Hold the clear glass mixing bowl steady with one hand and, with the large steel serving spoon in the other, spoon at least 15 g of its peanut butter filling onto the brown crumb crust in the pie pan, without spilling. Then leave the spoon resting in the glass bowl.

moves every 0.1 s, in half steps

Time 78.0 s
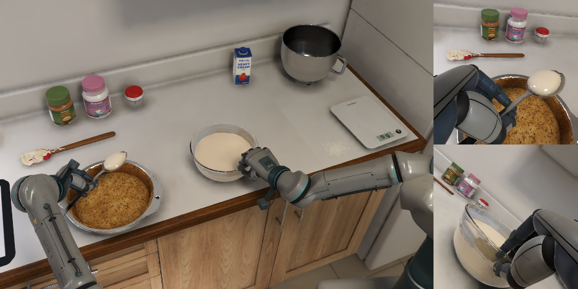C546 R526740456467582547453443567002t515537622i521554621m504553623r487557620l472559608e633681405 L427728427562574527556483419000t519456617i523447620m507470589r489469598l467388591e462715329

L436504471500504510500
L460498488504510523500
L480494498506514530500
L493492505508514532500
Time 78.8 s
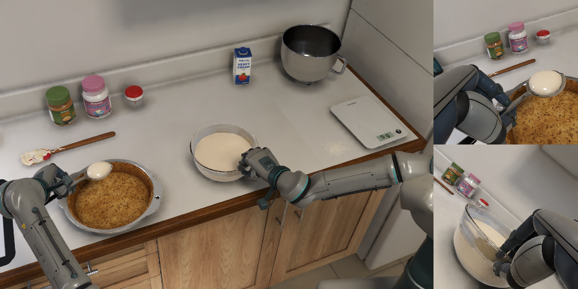C546 R526740456467582547453443567002t515537622i521554621m504553623r487557620l472559608e633681405 L416727425534590527542511410000t519457617i523447620m506470589r489469598l467388591e462715328

L503492507510514533500t493485491i497516492
L505492505508514532500m499496508
L507492505508516532500i495515492m501495510
L507494505508516532500i499514493m503493511e503506476
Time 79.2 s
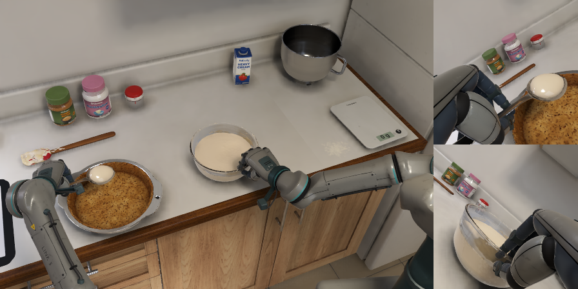C546 R526740456467582547453443567002t515537622i521554621m504553623r487557620l472559608e633681405 L416726427514594530527526407000t514458617i520450619m503471589r489469598l467388591e462718325

L509494504508514532500
L509494504508514532500t502485492i499504498m502498504
L511494504510516533500m502497507
L512496502510516533500t500485492m502496509
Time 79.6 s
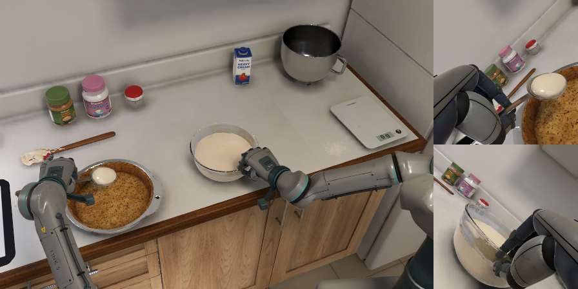C546 R526740456467582547453443567002t515537622i521554621m504553623r487557620l472559608e633681405 L417725428494593536509536407000t517457617i521447620m505470589r489469598l467388591e463720320

L512496502510514533500t498486493m501495510r500502498
L512496502508514532500t496486492m500494510
L514498501508514530500t494487493m500493511
L514498501508514530500
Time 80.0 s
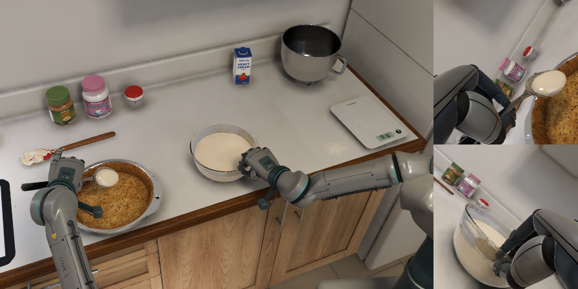C546 R526740456467582547453443567002t515537622i521554621m504553623r487557620l472559608e633681405 L419724429476587543490542410000t518456617i521447620m506470590r489469599l467388591e464723315

L512500500507512526500
L510500500506510520500
L508500500505508515500
L506500499502506511500
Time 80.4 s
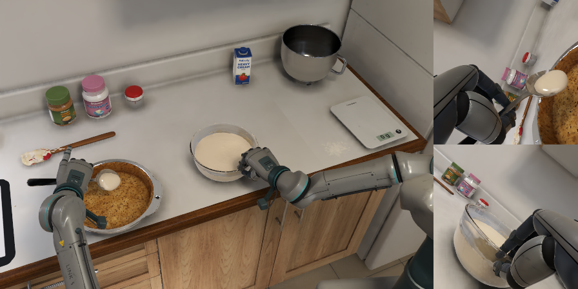C546 R526740456467582547453443567002t515537622i521554621m504553623r487557620l472559608e633681405 L421724429465579550475543413000t518456617i521446620m506470590r489468599l467388591e466725312

Rt502515495m500496498 L504500501501504506500
hold
hold
hold
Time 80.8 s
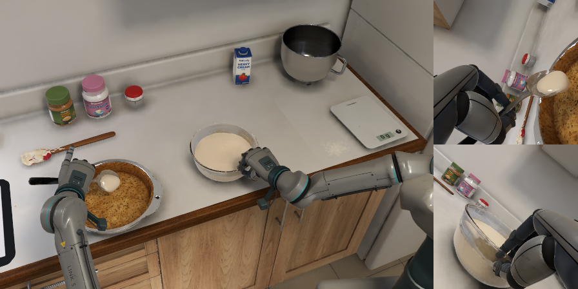C546 R526740456467582547453443567002t515537623i521554621m504553623r487557620l472559608e633681405 L422724429464578551472543414000t518456617i521446620m506470590r489468599l467388591e466726312

hold
hold
hold
hold
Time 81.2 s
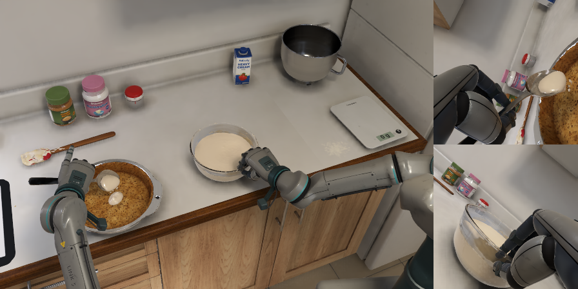C546 R526740456467582547453443567002t515537623i521554621m504553623r487557620l472559608e633681405 L422724429464578551473543414000t518456617i521446620m506470590r489468599l467388591e466726312

hold
hold
hold
hold
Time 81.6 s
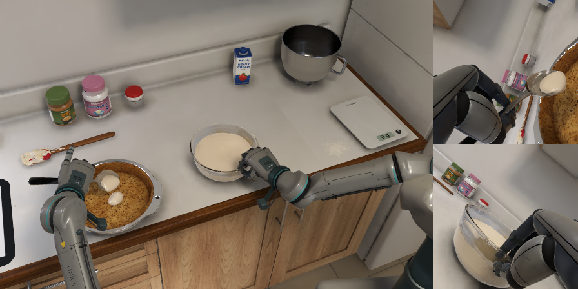C546 R526740456467582547453443567002t515537623i521554621m504553623r487557620l472559608e633681405 L422724429464578551473543414000t518456617i521446620m506470590r489468599l467388591e466726312

hold
hold
hold
hold
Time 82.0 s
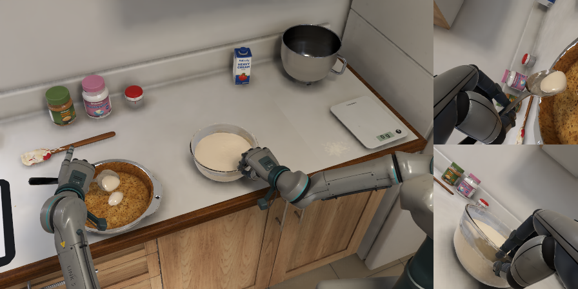C546 R526740456467582547453443567002t515537623i521554621m504553623r487557620l472559608e633681405 L422724429464578551473543414000t518456617i521446620m506470590r489468599l467388591e466726312

hold
hold
hold
hold
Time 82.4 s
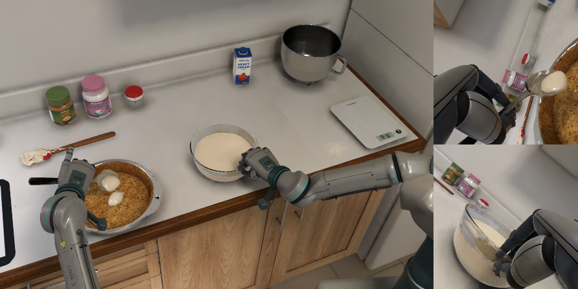C546 R526740456467582547453443567002t515537623i521554621m504553623r487557620l472559608e633681405 L422724429464578551473543414000t518456617i521446620m506470590r489468599l467388591e466726312

L498498500499498496500
L496498499498496491500
L496498499498494487500
L494498499497492485500
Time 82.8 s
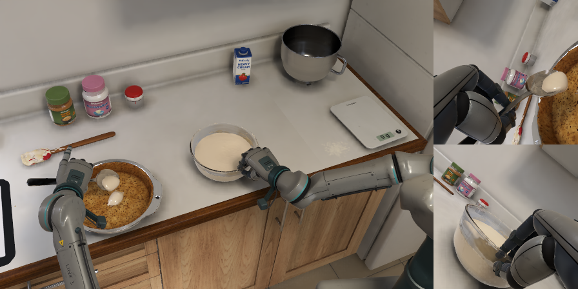C546 R526740456467582547453443567002t515537623i521554621m504553623r487557620l472559608e633681405 L421724429467581549477543413000t518456617i521446620m506470590r489468599l467388591e465725313

L490500500496490481500
L488500500494490476500
L488500500493488472500
L488500498492486470500
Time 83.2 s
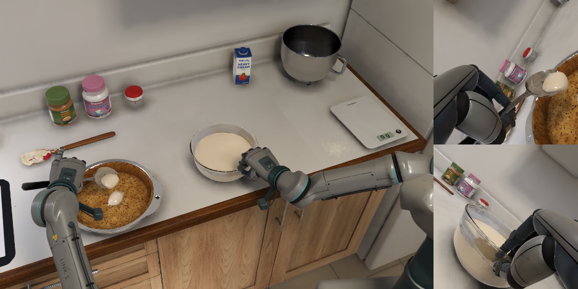C546 R526740456467582547453443567002t515537623i521554621m504553623r487557620l472559608e633681405 L419724429478588543492542410000t518456617i521446620m506470590r489468599l467388591e464722316

L488502498492486468500
L488504498492486468500
L488502498492486470500
L491502496492486470500
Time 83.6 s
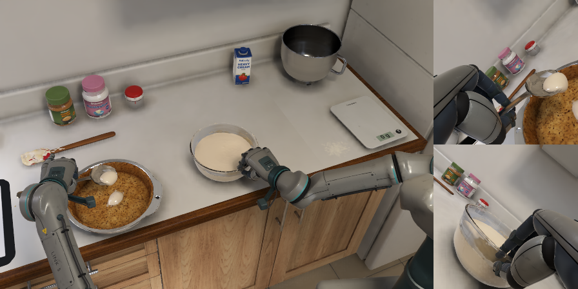C546 R526740456467582547453443567002t515537623i521554621m504553623r487557620l472559608e633681405 L417725428496593535511536407000t518456617i521446620m506470590r489468599l467388591e463719320

L491504494492486468500
L493504496494486470500
Rt501515494l501498500 L493506495494486470500
L493506495492486468500
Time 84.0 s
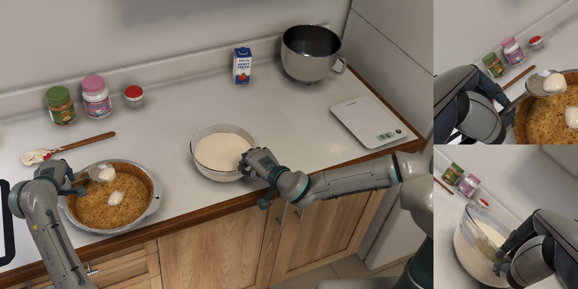C546 R526740456467582547453443567002t515537623i521554621m504553623r487557620l472559608e633681405 L416726427514594530528526407000t518456617i521446620m506470590r489468599l467388591e462717324

L495506495492486468500
L497506495492486470500
L497506493492486470500
L497506493492486468500
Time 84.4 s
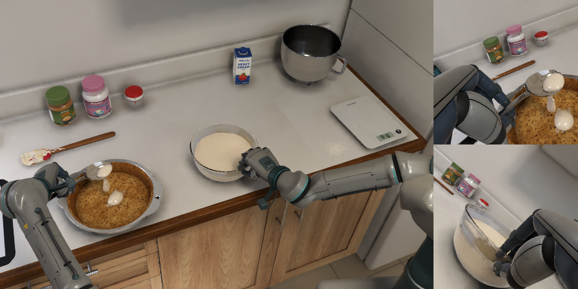C546 R526740456467582547453443567002t515537623i521554621m504553623r487557620l472559608e633681405 L416727425534590527542511410000t518456617i521446620m506470590r489468599l467388591e462715328

L500506492492486470500
L502506492492486470500
L501504494492486470500
L501504494493488474500
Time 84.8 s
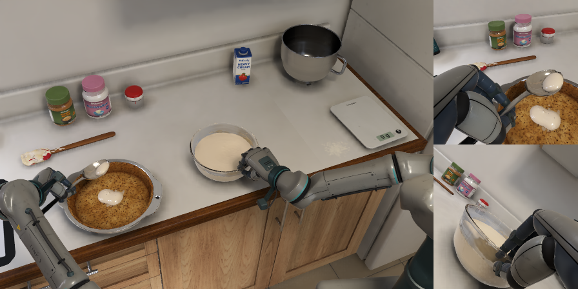C546 R526740456467582547453443567002t515537623i521554621m504553623r487557620l472559608e633681405 L416728424551582526552494415000t518456617i521446620m506470590r489468599l467388591e462714331

L503504495496492481500
L503502496497492483500
L501502496496494487500
L500500498498496489500
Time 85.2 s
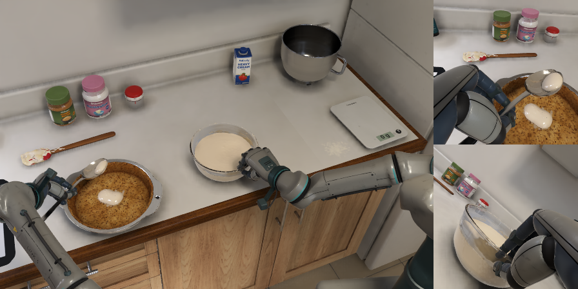C546 R526740456467582547453443567002t515537623i521554621m504553623r487557620l472559608e633681405 L417729423560576526556484418000t518456617i521446620m506470590r489468599l467388591e462713332

L500500498
hold
hold
hold
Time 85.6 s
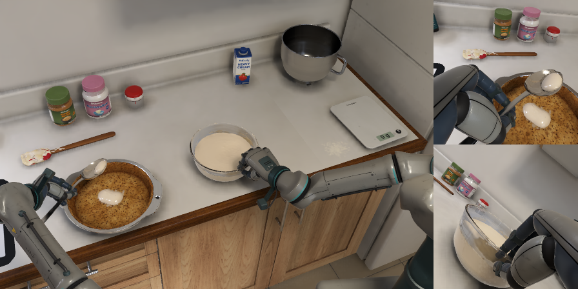C546 R526740456467582547453443567002t515537623i521554621m504553623r487557620l472559608e633681405 L417729423561574527556483419000t518456617i521446620m506470590r489468599l467388591e462713332

hold
hold
hold
hold
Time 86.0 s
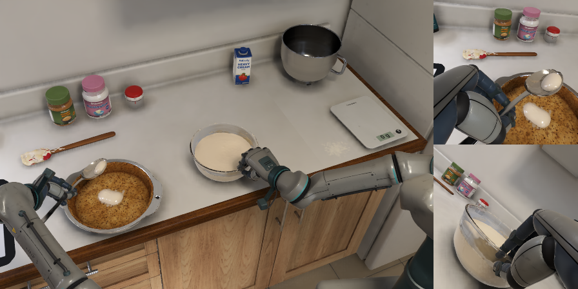C546 R526740456467582547453443567002t515537623i521554621m504553623r487557620l472559608e633681405 L417729423561574527556483419000t518456617i521446620m506470590r489468599l467388591e462713332

hold
hold
L500500500499502504500
L498498502500504508500
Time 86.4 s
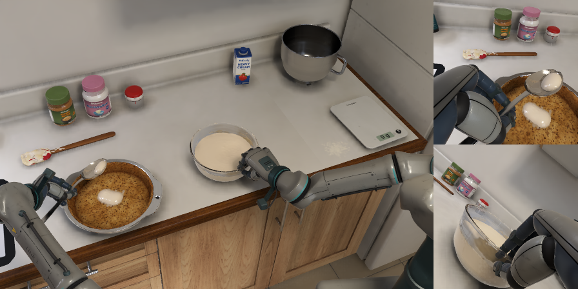C546 R526740456467582547453443567002t515537623i521554621m504553623r487557620l472559608e633681405 L417729423561575526556483419000t518456617i521446620m506470590r489468599l467388591e462713332

L498496502502504511500
Rt502514495i499495498l500498500 L498498502502504513500
L498498502501506516500
L498496502502510523500
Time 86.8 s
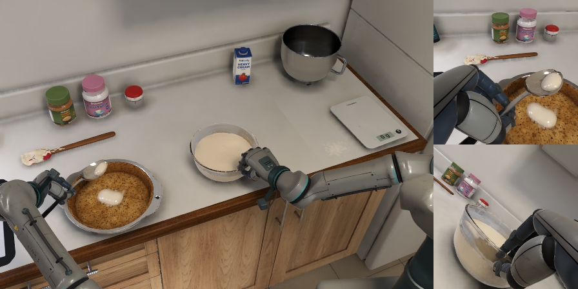C546 R526740456467582547453443567002t515537623i521554621m504553623r487557620l472559608e633681405 L416729423554581525554490416000t518456617i521446620m506470590r489468599l467388591e462713332

L498494502505512527500
L497494504504514531500
L499494504504514533500
L501494504504514533500
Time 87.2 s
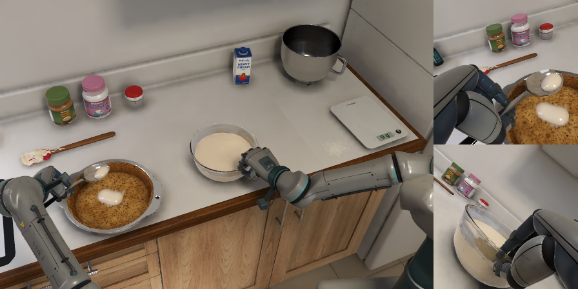C546 R526740456467582547453443567002t515537623i521554621m504553623r487557620l472559608e633681405 L415728424537590522546503411000t518456617i521446620m506470590r489468599l467388591e462714329

L501494504504514533500
L501492504504514531500
L502492502504512531500
L504494503504512531500
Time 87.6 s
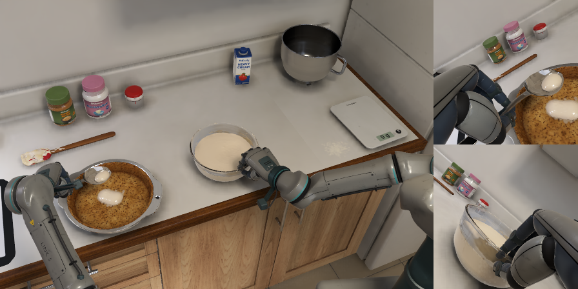C546 R526740456467582547453443567002t515537623i521554621m504553623r487557620l472559608e633681405 L415727424515596522534516407000t518456617i521446620m506470590r489468599l467388591e462716326

L505494503504514533500
L507494504504514533500
L508494502504514531500
L508494502504514531500
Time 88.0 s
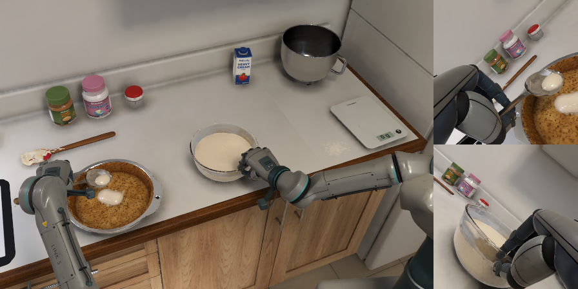C546 R526740456467582547453443567002t515537623i521554621m504553623r487557620l472559608e633681405 L415726425494597525519526405000t518456617i521446620m506470590r489468599l467388591e463719322

L510496502504514533500
L512496502504514533500
L512496502504514531500
L512496502504514531500
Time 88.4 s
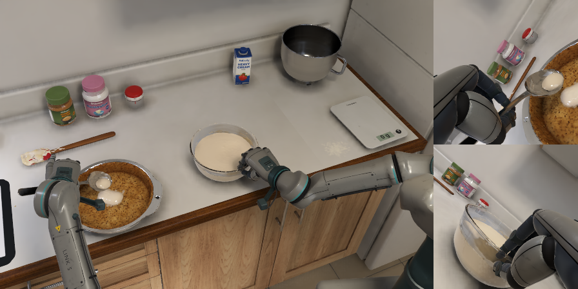C546 R526740456467582547453443567002t515537623i521554621m504553623r487557620l472559608e633681405 L417725426473592530502531405000t518456617i521446620m506470590r489468599l467388591e464721317

L514496501504514531500
L515496499502514531500
L514498501502514533500
L514500501504514533500
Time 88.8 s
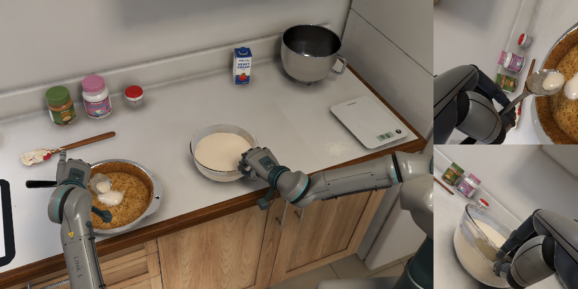C546 R526740456467582547453443567002t515537623i521554621m504553623r487557620l472559608e633681405 L419724426454582535484532406000t518456617i521446620m506470590r489468599l467388591e465724313

L516500499504514531500
L517500497504514531500e509506475
L516502499502512529500e509506477
L515502499503510525500
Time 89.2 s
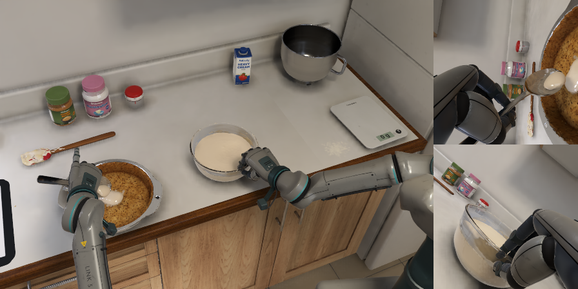C546 R526740456467582547453443567002t515537623i521554621m504553623r487557620l472559608e633682405 L422724426440568543468528410000t518456617i521446620m506470590r489468599l467388591e467727308

L510502500502508519500
L506502499502506513500
L506502499502506511500
L506500499500504510500
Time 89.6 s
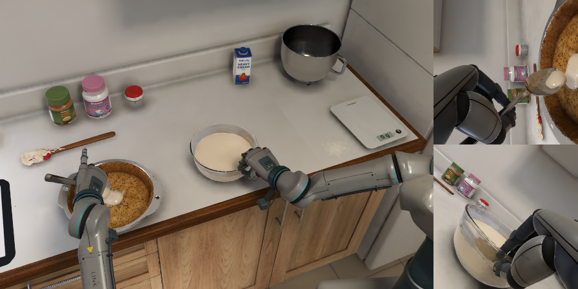C546 R526740456467582547453443567002t515537623i521554621m504553623r487557620l472559608e633682405 L424724426435560547460526412000t518456617i521446620m506470590r489468599l467388591e469729305

hold
hold
hold
hold
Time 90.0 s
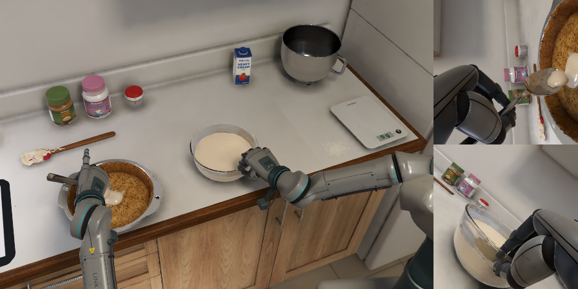C546 R526740456467582547453443567002t515537623i521554621m504553623r487557620l472559608e633682405 L424724426434558547459524412000t518456617i521446620m506470590r489468599l467388591e469729305

Rt501514495l500497500 L500500500
hold
hold
hold
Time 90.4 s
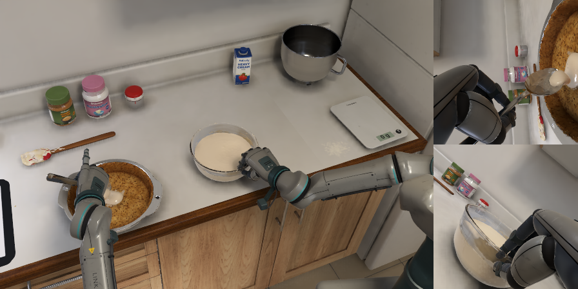C546 R526740456467582547453443567002t515537623i521554621m504553623r487557620l471559608e633682405 L424724426434558547459524412000t518456617i521446620m506470590r489468599l467388591e469729305

hold
hold
hold
hold
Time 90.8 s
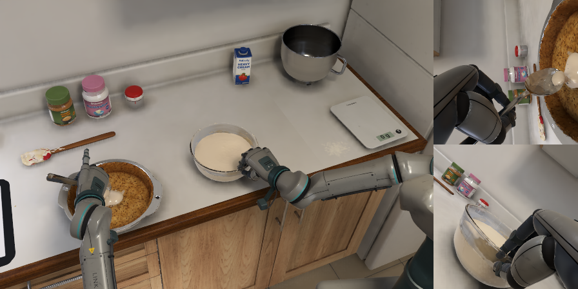C546 R526740456467582547453443567002t515537623i521554621m504553623r487557620l471559608e633682405 L424724426434558547459524412000t518456617i521446620m506470590r489468599l467388591e469729305

hold
hold
hold
hold
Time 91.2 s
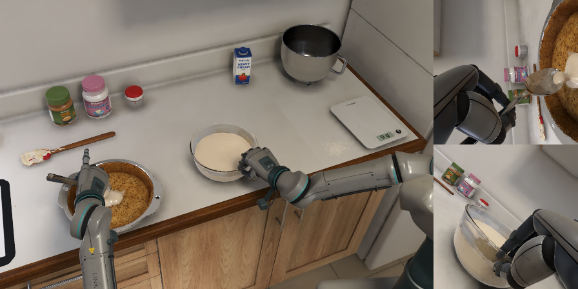C546 R526740456467582547453443567002t515537623i521554621m504553623r487557620l471559608e633682405 L424724426434558547459524412000t518456617i521446620m506470590r489468599l467388591e469729305

hold
L498500500501500496500
Rl502497499 L496498499502498490500
L494498499501494486500
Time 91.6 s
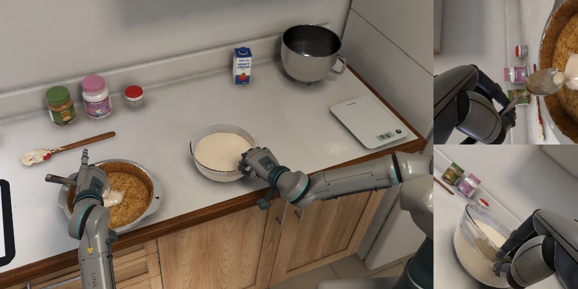C546 R526740456467582547453443567002t515537623i521554621m504553623r487557620l471559608e633682405 L423724426436560547460526412000t518456617i521446620m506470590r489468599l467388591e469729305

L494498501499494484500
Rl501500500 L492498500498492477500
L490498500500490469500
L488498500499488465500
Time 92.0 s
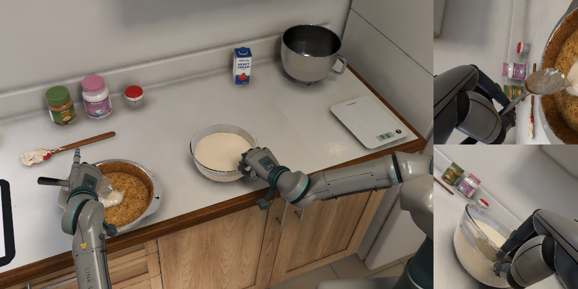C546 R526740456467582547453443567002t515537623i521554621m504553623r487557620l472560608e633682405 L422724426445571543471532410000t518456617i521446620m506470590r489468599l467388591e467727308

L488498500499488465500
L488500498499488465500
L490502498499488465500
L490502498499488463500
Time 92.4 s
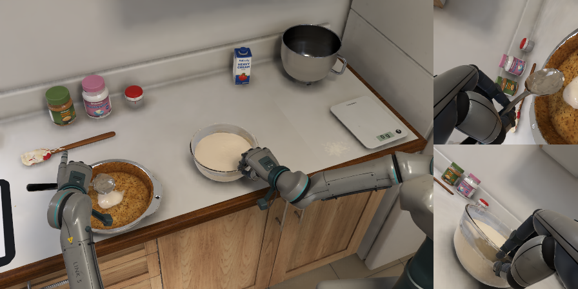C546 R526740456467582547453443567002t515537623i521554621m504553623r487557620l472560608e633682405 L420725425462584538488536407000t518456617i521446620m506470590r489468599l467388591e466724312

L490502498501488465500
L493504496499488465500
L495506497499488465500
L495504497499488465500
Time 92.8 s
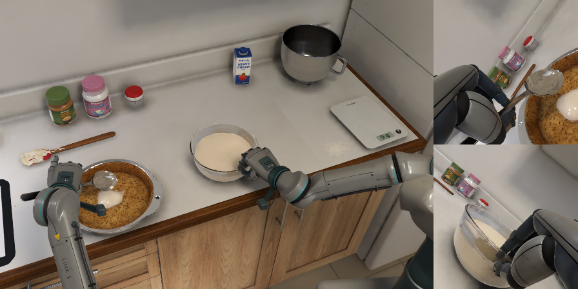C546 R526740456467582547453443567002t515537623i521554621m504553623r487557620l472560608e633682405 L419726425483592534506536407000t518456617i521446620m506470590r489468599l467388591e465722315

L496504497499488465500
L499506496501488465500
L499508496501488464500
L499508496499488465500
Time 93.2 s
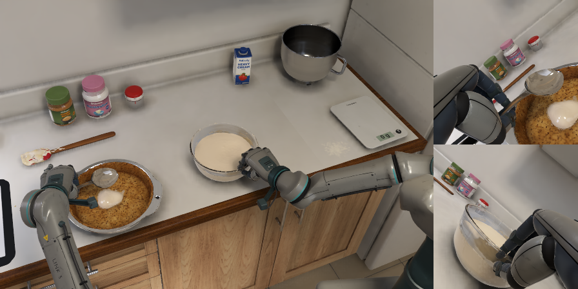C546 R526740456467582547453443567002t515537623i521554621m504553623r487557620l472560608e633682405 L419727424505594534524531408000t518456617i521446620m506470590r489468599l467388591e464721317

L501506496499488465500
L503506496499488465500
L505506497498488469500
L505506497499492475500
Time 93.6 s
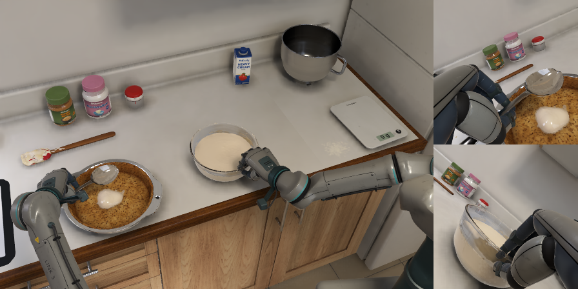C546 R526740456467582547453443567002t515537623i521554621m504553623r487557620l472560608e633682405 L420729423526591533539522411000t518456617i521446620m506470590r489468599l467388591e464720318

L503504496500494480500
L502502498501494484500
L502500500500496490500
L502500498499498494500
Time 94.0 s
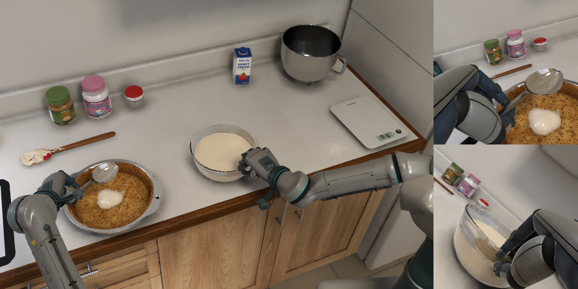C546 R526740456467582547453443567002t515537623i521554621m504553623r487557620l472560608e633682405 L421729423535587535545517412000t518456617i521446620m506470590r489468599l467388591e463720318

hold
L500500500
hold
L502498502
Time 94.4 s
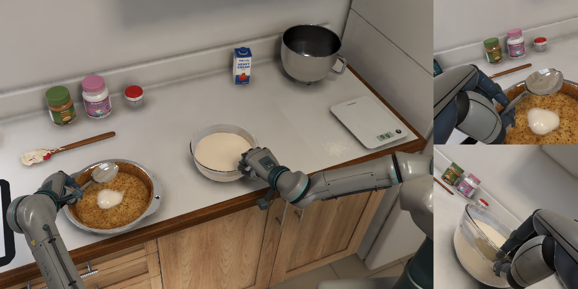C546 R526740456467582547453443567002t515537623i521554621m504553623r487557620l472560608e633682405 L421729422536587534546516412000t518456617i521446620m506470590r489468599l467388591e463720318

L516498509500502500500
L533496519498506500500
L553494533498510498500
L567492542498512498500
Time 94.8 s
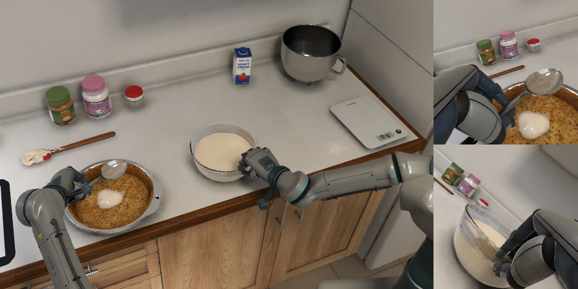C546 R526740456467582547453443567002t515537623i521554621m504553623r487557620l472560608e633682405 L428729426538587532542515410000t518456617i521446620m506470590r489468599l467388591e463719320

L578492548496512497500
L585492554497512495500
L591492557497514495500
Rr500496499l500498500 L593492555496514497500
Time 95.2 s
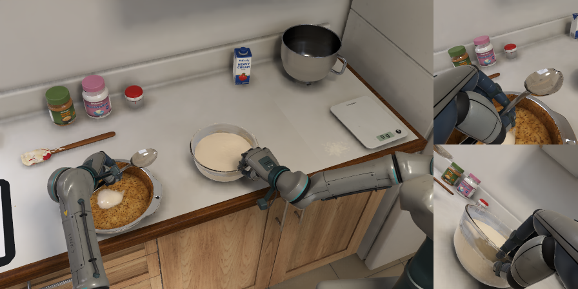C546 R526740456467582547453443567002t515537623i521554621m504553623r487557620l472560608e633682405 L447727437543586526534511406000t518456617i521446620m506470590r489468599l467388591e462717325

L591490555496514497500
L591490555496514499500
L592490553496512501500
Rl501497500 L592490551497510504500
